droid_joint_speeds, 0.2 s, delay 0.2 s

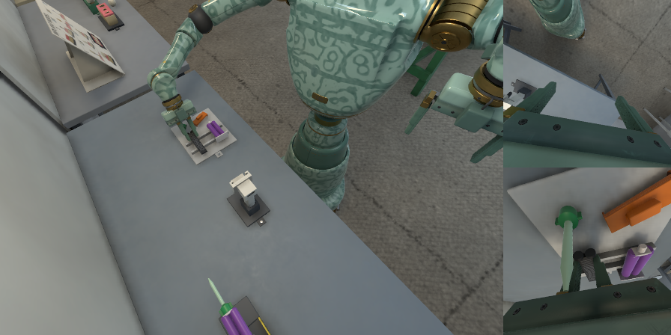R joints 45 58 -52 83 -108 77 94, 486 -334 31, 13 47 -87, -96 28 1, 23. L joints 157 70 -132 124 155 -117 87, 337 334 338, 0 0 -100, 0 100 0, 110. Torso joints 385. Base. Camera 773 239 736, -37 -36 -85, -61 79 -7

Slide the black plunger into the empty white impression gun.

[0.24, 0.14, 0.03, 0.30, -0.05, 0.28, 0.20, 1.00, 0.00, 0.00, 0.00, 0.00, 0.00, 0.00, 0.00, 0.00, 0.000, 0.000, 0.000, 0.00]
